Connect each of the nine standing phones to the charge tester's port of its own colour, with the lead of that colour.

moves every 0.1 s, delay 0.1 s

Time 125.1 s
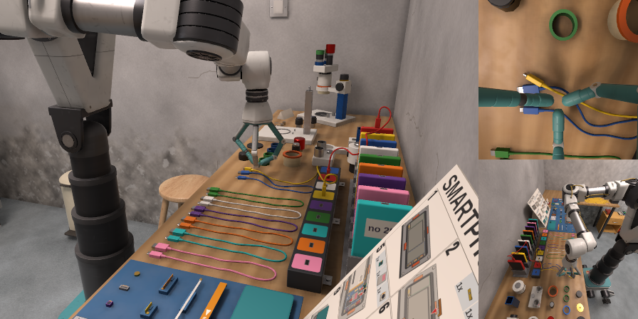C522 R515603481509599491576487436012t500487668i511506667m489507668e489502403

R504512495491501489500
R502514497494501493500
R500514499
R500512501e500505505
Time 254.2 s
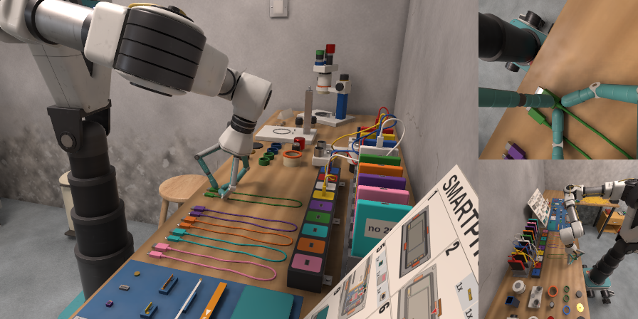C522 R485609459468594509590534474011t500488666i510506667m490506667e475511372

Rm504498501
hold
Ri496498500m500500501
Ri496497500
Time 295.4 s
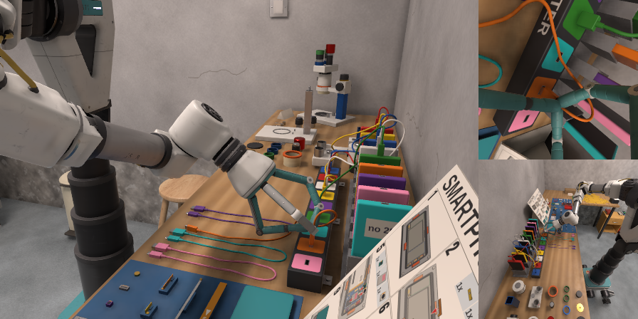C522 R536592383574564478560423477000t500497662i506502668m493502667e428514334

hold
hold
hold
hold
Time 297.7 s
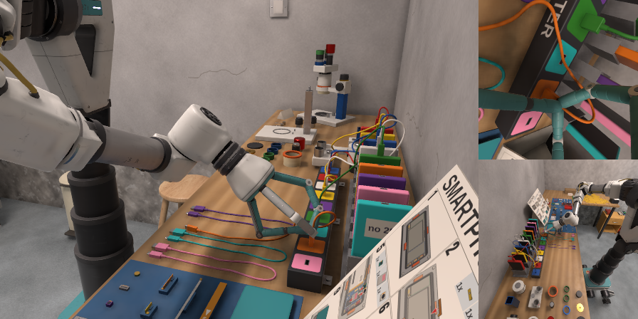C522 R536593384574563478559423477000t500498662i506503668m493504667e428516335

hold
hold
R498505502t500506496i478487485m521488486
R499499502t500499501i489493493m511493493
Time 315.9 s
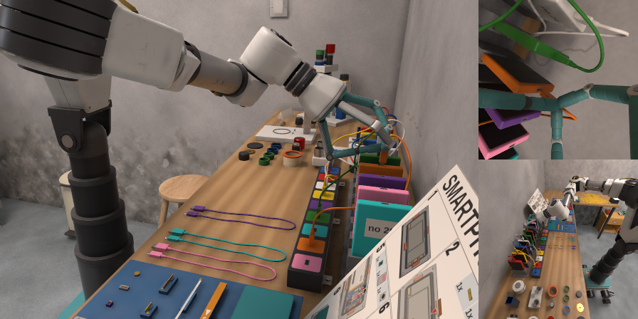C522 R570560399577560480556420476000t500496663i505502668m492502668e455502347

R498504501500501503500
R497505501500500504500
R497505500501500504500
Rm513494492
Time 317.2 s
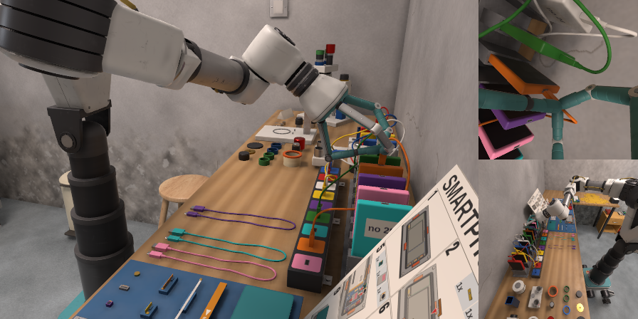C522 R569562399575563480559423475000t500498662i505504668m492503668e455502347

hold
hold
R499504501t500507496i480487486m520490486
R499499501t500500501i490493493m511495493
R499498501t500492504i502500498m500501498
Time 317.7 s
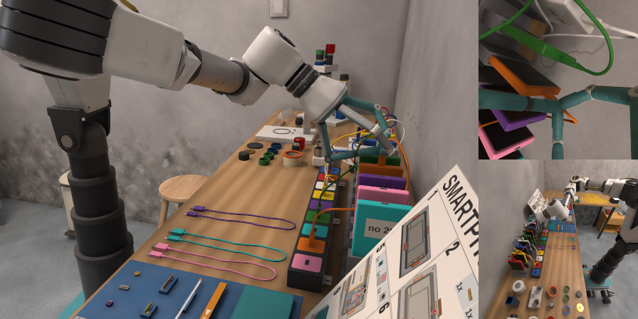C522 R569562399575564480559423475000t500498662i505504668m492503668e455502348

Rt500489506i507503500m496504500
Rt500488506i507504500m495505500
Rt500488506i506504501
Rt500489505i502502500m499501500
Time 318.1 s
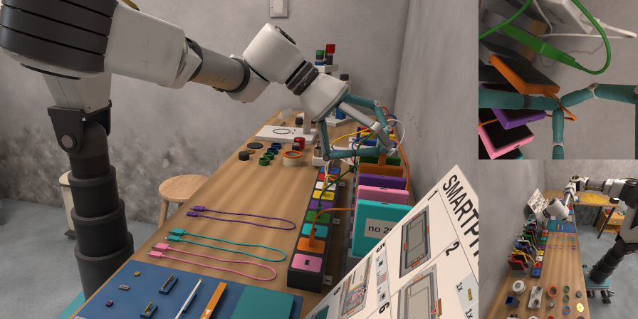C522 R569561399574564480559424475013t500488667i512506668m489507667e455501347

Rt500499500i499500500
R494493503t500501499i500501500m499500500e498493498
R486485505i501500500
R475475508500500502500t500501499
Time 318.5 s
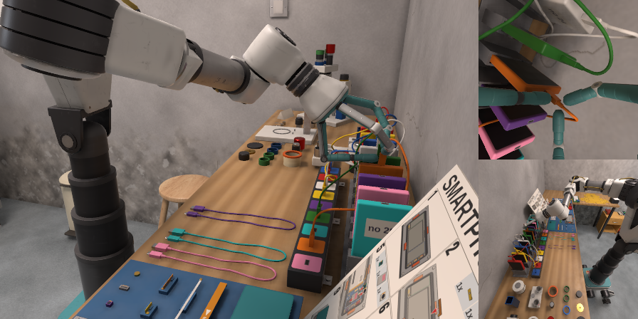C522 R568560400574564480559423475017t500484668i513508668m487507668e455500347

R464469512501499505500
R458471515502499510500
R454480517504499515500e492474494
R454488519504499519500t500502499i498499499m502499499
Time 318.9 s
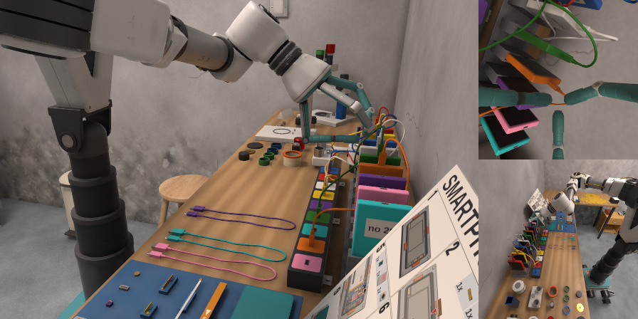C522 R554552404568571482566430474018t500484668i513507668m487507668e451493344

R454494519505499521500t500508496i491495495m509495495
R455497519505498522500t500502499i497499499m503499499
R456500518505498523500t500507496i491495495m509495495
R457503518505499523500t500498503i503502503m497502503e501484502
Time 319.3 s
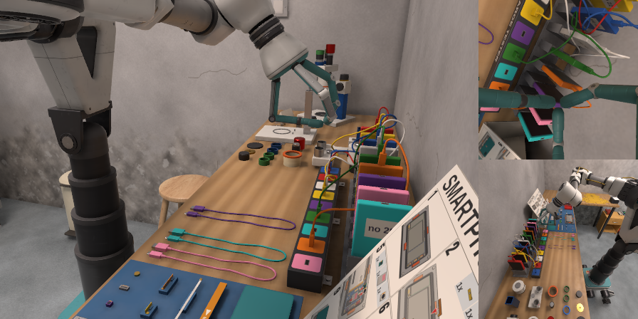C522 R538552410549586488582450472006t500489665i508504665m493505665e451486344

R457506519506499522500
R456511519506499522500t500496503
R455516519506498522500
R454522519505498522500
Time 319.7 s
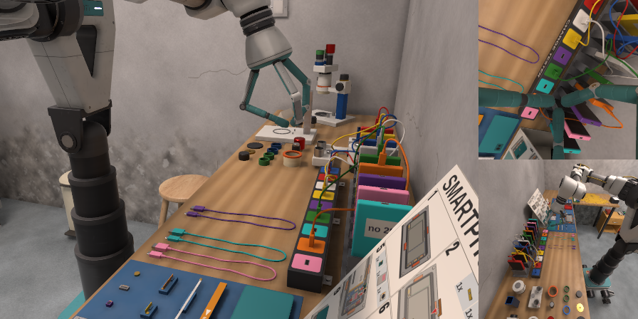C522 R523555416529596494591471470011t500488668i510506667m490506667e451483345

R455527519505498522500m499500500e506507504
R456532519505499521500e506509504
R457537518505499520500
R458540518505499519500
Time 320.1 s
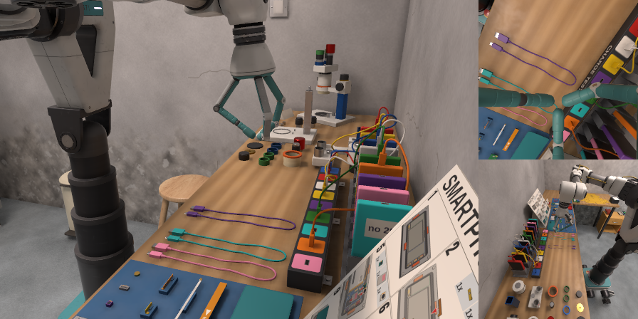C522 R507565422504600500596497471012t500488667i510506667m489506667e454486347

R459543517504499518500
R461544517504499517500
R462545516504499516500
R465544515504499514500
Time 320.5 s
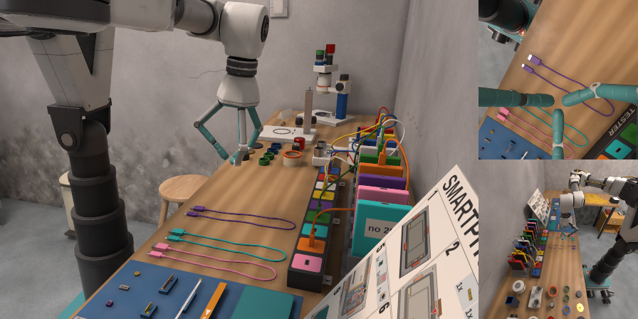C522 R490582429480598506594521473012t500488667i510506667m489506667e456495348

R470541512503499512500
R477535510502499508500e502521503
R484528508501500505500e502516503
R489520506501500503500e500511501
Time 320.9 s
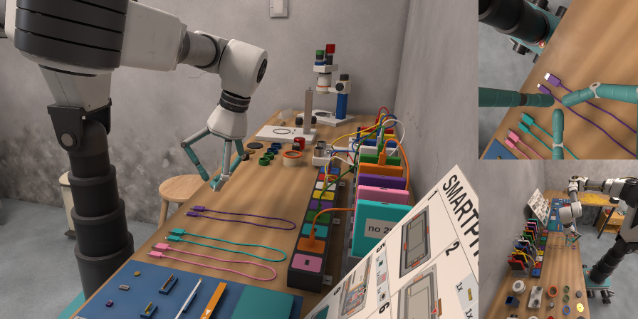C522 R480595433469595509591532475012t500488667i510506667m489506667e458503350

R493512503
R495507502
hold
R499500502500500500500
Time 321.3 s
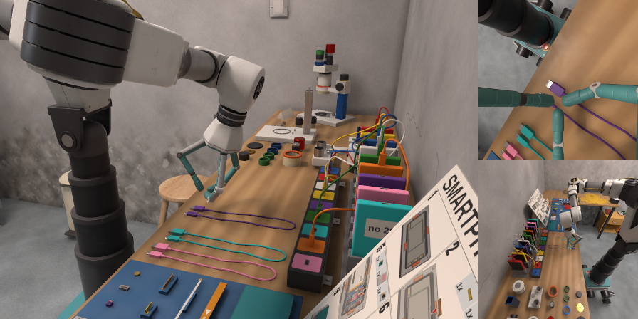C522 R478599433468594509591534475012t500488667i510506667m489506667e458505351

hold
hold
hold
R500509501
R501519500500501501500
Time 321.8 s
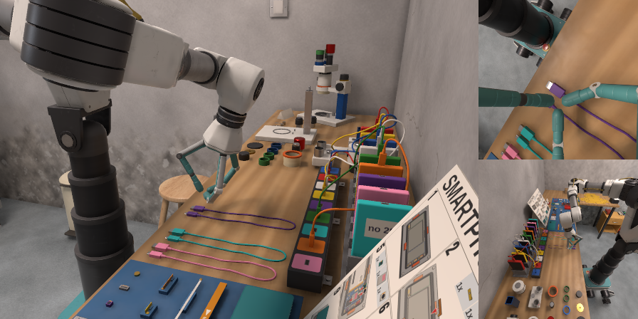C522 R479599433468594509591534475012t500488667i510506667m489506667e458505351

R500524500
R500521501
R498514502
R497509502
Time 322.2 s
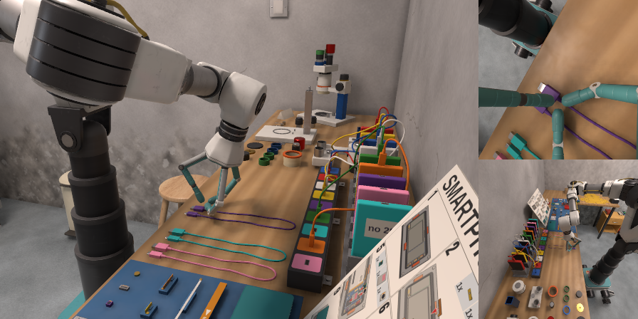C522 R479607433466594510590535474012t500488667i510506667m489506667e458510352

R497505502
R497503502
R497503502
R498505501
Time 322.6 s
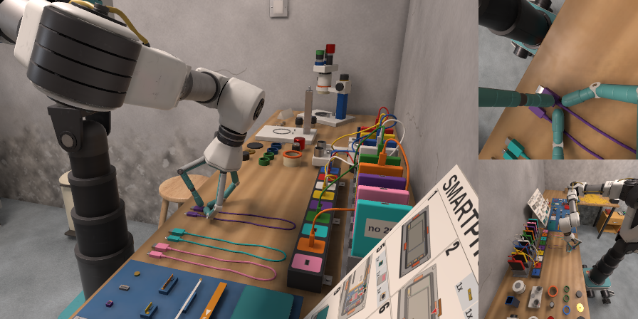C522 R478608434467594510590535474012t500488667i510506667m489506667e458511352

R499507501
R499509501
hold
Rt500501502
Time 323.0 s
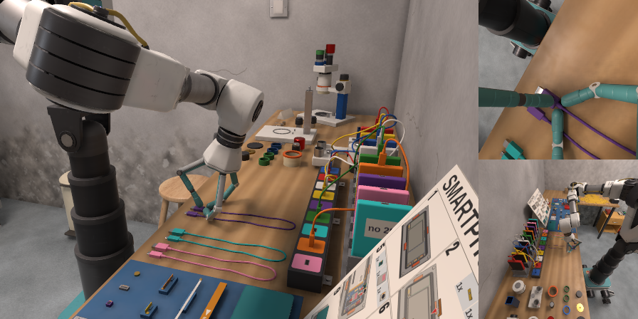C522 R478609434467594510590534474012t500487666i510505666m489505666e458511352

hold
Rt500501503i501502502m500502502
hold
Rt500502504
Rt500503502i496499501m504499501
Ri496498501
Rt500504501m504498500
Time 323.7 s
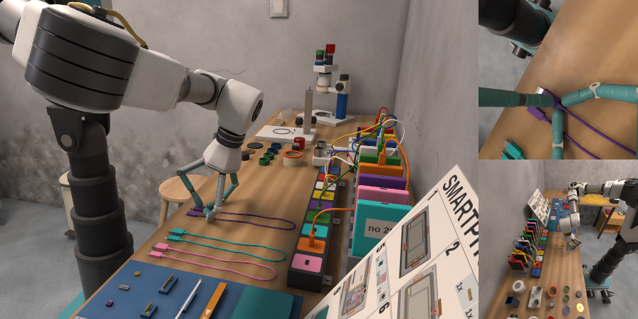C522 R478609434467594510590534474010t500487666i509505667m490505667e458511352

Rt500503501i496498500m500501500
Ri496497500
Ri496497500
Ri500499500
R498508500i501500500
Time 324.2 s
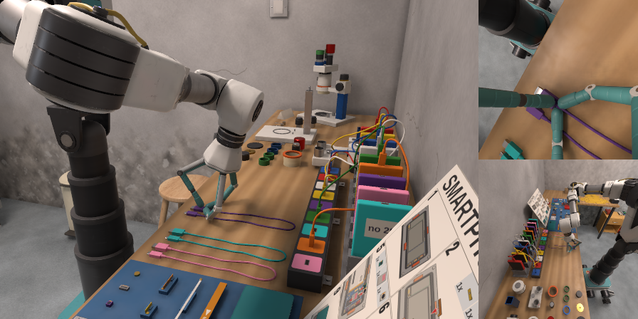C522 R478609434467594510590534474006t500489665i505503667m490504667e458512352

Rt500499501i498499499m502500499
Rt500501500i495497498m505498498
Rt500502500i494496497m506498497
Rm506499498
R497504500
R497500500
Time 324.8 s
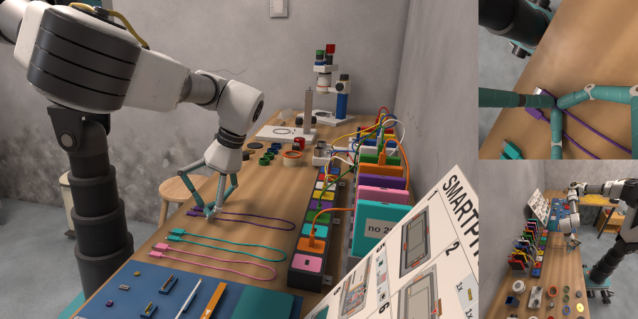C522 R478609434467594510590534474006t500488664i505502666m490503666e458512352

R497497500
hold
R498495501
R499493501m506498497
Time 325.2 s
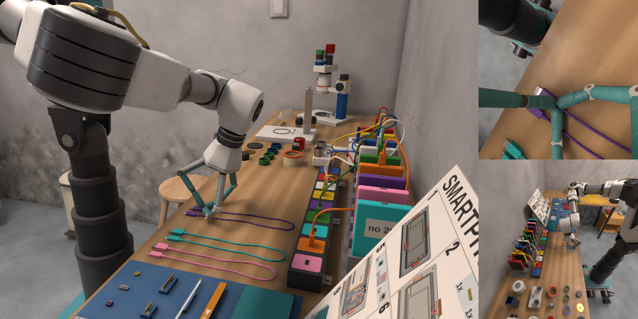C522 R478609434467594510590535474004t500490665i505502667m491503667e458511352

R499489501t500501500i494497497
R499486501t500501500m506499498
R499482501i493498497e499488496
R499479501e500486497
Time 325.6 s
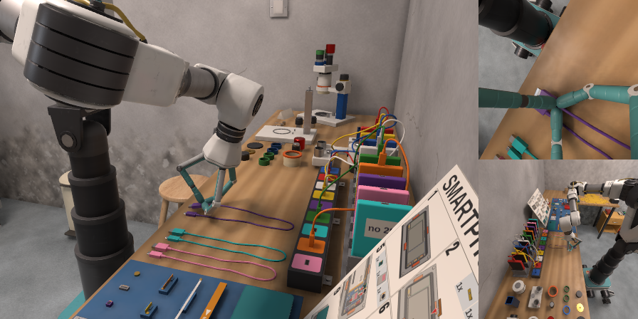C522 R478605434467594510590535474003t500491665i505501668m491503667e458509351

R499477501t500502500m506499497
R500476501
R499480501
Rm507498497
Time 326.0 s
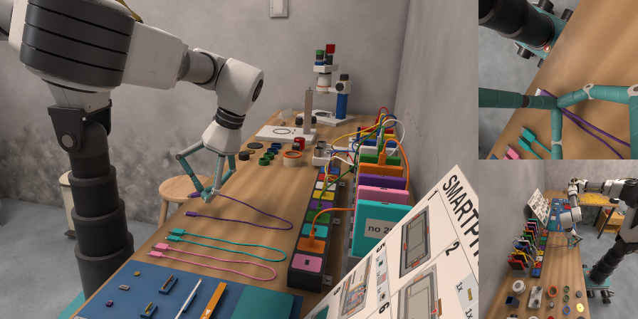C522 R478596433467594510590534474002t500492665i505501668m491503667e458504350

Ri492497496
hold
hold
R509492500499501496500t500504498i489496494m510497495
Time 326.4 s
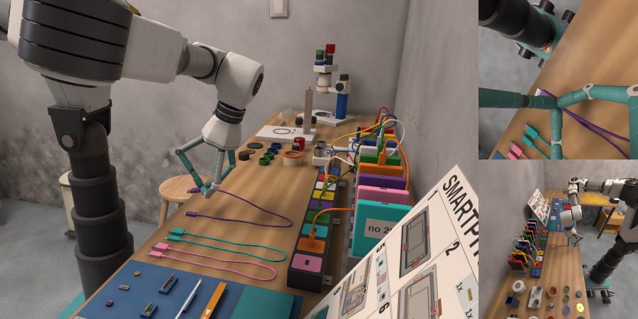C522 R477596433467594510590535474002t500492665i505501668m491503667e458504350

R518484498498501491500t500506497i487494492m513495493
R529476496497502485500t500506497
R536473495497502481500t500505498m513495493
R539475495497502479500i486494492
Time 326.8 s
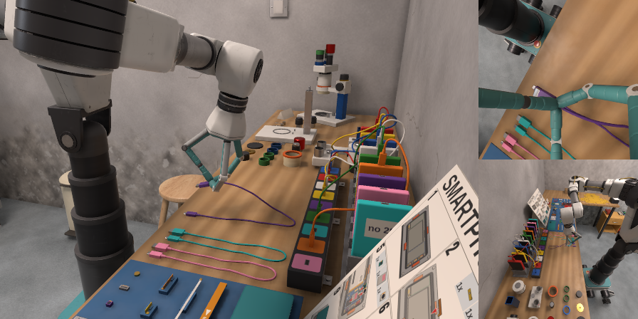C522 R487590432481598508594521472000t500494664i505500668m492502667e457500349

R540479494496502479500
R538484494496502479500i486494491e494492494
R538487494496502479500t500505497m513495492e496495497
R537490495496502478500e495499496
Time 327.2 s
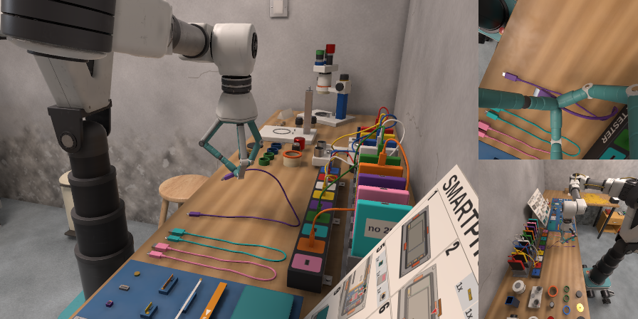C522 R502584429505600503595496469000t500494664i505500668m492502667e456497348

R536492495496502478500
R535495495496503478500
R536496495497503478500
R536497496497502478500
